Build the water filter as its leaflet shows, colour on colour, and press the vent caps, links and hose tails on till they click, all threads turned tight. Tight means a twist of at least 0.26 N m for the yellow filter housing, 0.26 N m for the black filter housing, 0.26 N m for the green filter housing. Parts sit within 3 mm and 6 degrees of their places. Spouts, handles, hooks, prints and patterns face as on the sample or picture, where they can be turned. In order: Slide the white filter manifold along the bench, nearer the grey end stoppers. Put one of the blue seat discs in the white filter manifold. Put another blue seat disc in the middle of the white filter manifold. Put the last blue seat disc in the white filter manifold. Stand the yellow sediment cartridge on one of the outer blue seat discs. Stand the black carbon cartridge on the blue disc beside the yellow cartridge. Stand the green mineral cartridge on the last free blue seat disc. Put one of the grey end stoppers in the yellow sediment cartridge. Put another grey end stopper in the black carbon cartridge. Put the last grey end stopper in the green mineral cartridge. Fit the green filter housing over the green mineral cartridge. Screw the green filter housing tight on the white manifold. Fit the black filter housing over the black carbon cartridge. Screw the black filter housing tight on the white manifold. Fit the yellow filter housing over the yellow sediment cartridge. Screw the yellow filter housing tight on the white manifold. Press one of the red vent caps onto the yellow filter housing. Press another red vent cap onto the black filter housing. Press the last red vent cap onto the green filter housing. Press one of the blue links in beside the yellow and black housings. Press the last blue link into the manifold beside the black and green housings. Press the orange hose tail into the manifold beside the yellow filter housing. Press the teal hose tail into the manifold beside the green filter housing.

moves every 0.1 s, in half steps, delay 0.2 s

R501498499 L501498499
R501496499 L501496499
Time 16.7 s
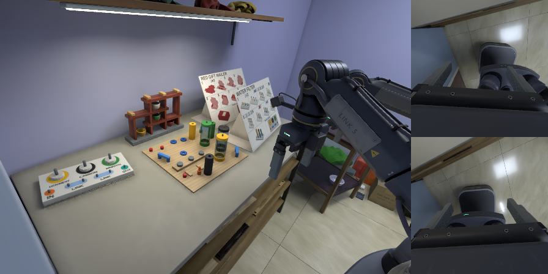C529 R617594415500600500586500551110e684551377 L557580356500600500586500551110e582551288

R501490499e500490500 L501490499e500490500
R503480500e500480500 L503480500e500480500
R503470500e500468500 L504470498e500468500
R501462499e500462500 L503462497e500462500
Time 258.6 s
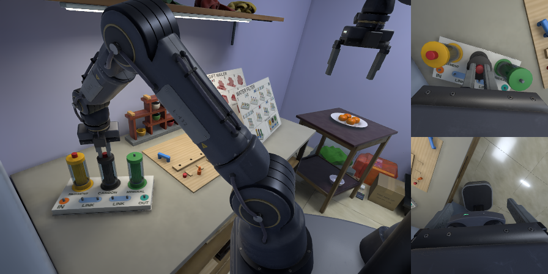C529 R608531411500600500599500488110e637489341 L420610399490596525594501534015e473508340

L499498498
L499496498
hold
R502500496
hold
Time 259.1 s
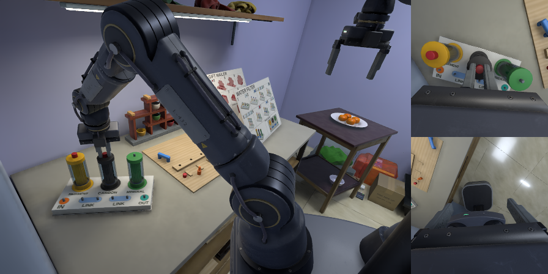C529 R608531411500600500599500488110e637489341 L420610399490596525594501534015e473508340

hold
L499494498501500502524
hold
hold
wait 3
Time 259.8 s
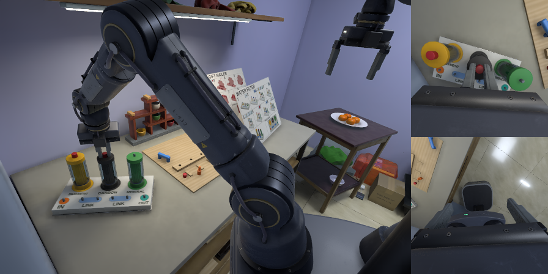C529 R608531411500600500599500488110e637488340 L420609399490596525594501534022e474508340

L503496498
L504482499
L510466501499502498500
L522460504497510499500
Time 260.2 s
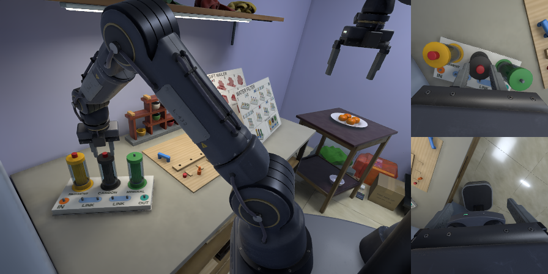C529 R608531411500600500599500488110e637488340 L420609399490596525594501534039e474507340

L537466509497518499500
L556476516494526499500
L568486519492532498500
L575496522492536498500
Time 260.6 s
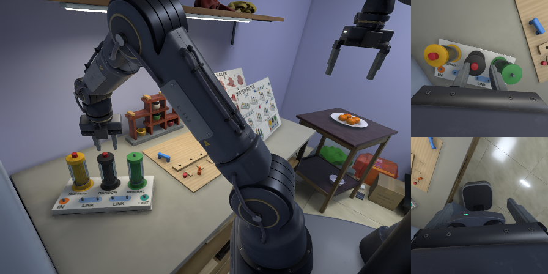C529 R608531411500600500599500488110e637488340 L424602400492597525596501528039e477504339

L582504522492538498500
L582508522490538499500
L580512523490538499500
L580516523490540499500
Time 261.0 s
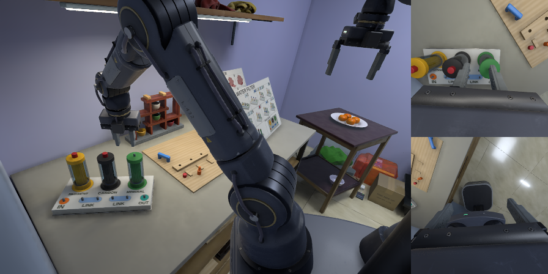C529 R608531411500600500599500488110e637488340 L439601405498598520600501503039e480502340

L582518522491540501500
L579520522492538503500
L580524523492538503500
L578532523492538503500
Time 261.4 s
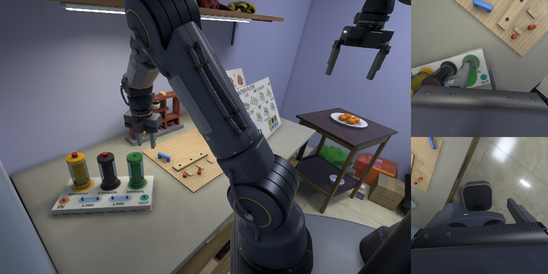C529 R608531411500600500599500488110e637488340 L456605410503599513597501475039e481502344

L579542522492538503500
L577552521493536504500e489528548
L574562521493536504500e489536555
L560574518494530506500e491544562
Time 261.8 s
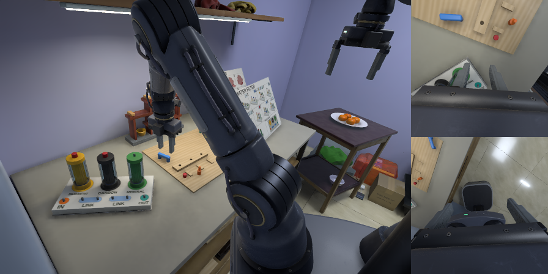C529 R608531411500600500599500488110e637488340 L472612415503600506586500449039e481505351

L550584514496524505500
L534580508497516502500
L519568504498510501500
L507550500
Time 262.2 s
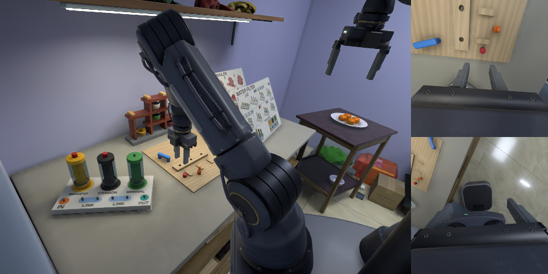C529 R608531411500600500599500488110e637489340 L485627420500600501573501431039e479513364

L503532498
L503514498
L502502499
hold
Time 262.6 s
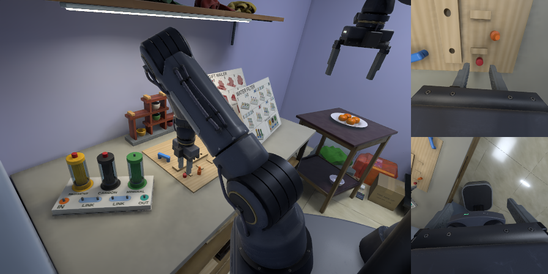C529 R608531411500600500599500488110e637488340 L487639420500600500569500428039e478520371

hold
L502506499
L502514499
L503522501
L503524501
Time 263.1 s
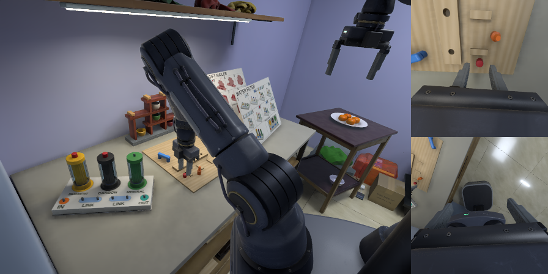C529 R608531411500600500599500488110e637488340 L487640420500600500569500428039e478521371

L502520499
L501512497
L499504498
hold
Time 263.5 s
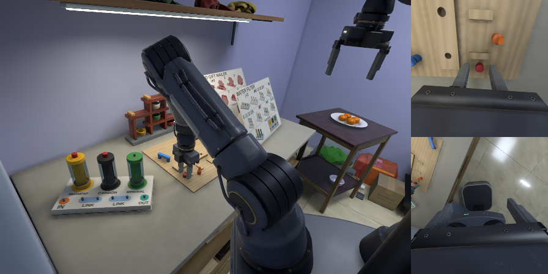C529 R608531411500600500599500488110e637488340 L488645421500600500569500428039e478524374

L502498499
hold
hold
hold
L501498497500500500469
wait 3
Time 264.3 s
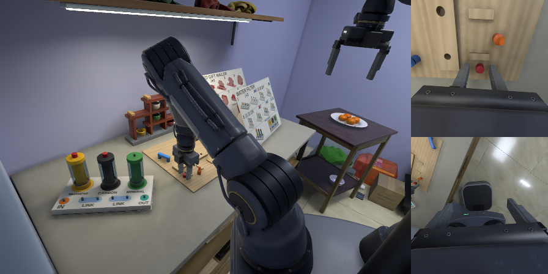C529 R608531411500600500599500488110e637488340 L487646421500600500569500428039e478525374

hold
hold
L501488497
L497472495
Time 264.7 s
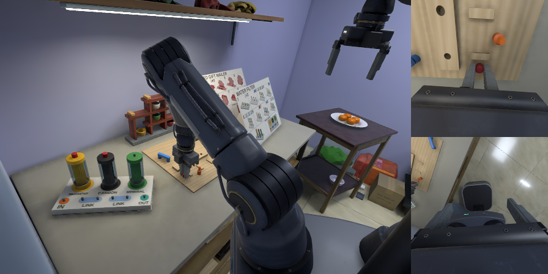C529 R608531411500600500599500488110e637488340 L487646421500600500569500428016e478525374

L483450489
L463430481
L443414473
L426404465
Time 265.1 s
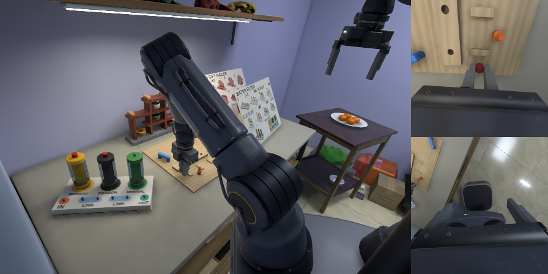C529 R608531411500600500599500488110e637488340 L485639420500600500569500428016e477519368

L420404462499502498500
L413402459
L417412462
L417418462
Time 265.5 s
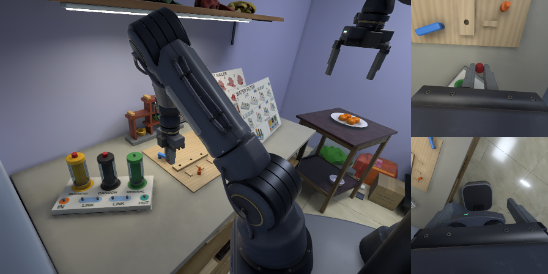C529 R608531411500600500599500488110e637489340 L469620413500600500569500427016e477508352

L425432463
L436450468
L447472475
L461494481e486508490
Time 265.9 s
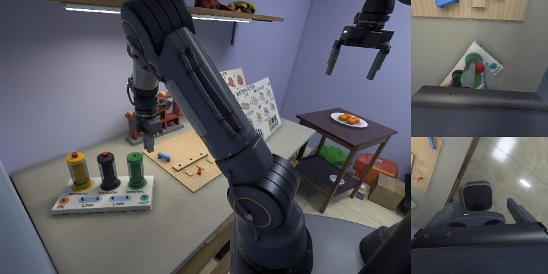C529 R608531411500600500599500488110e637489340 L452604405501600500569499427016e479504344

L474510486
L486520490
L497518495
hold
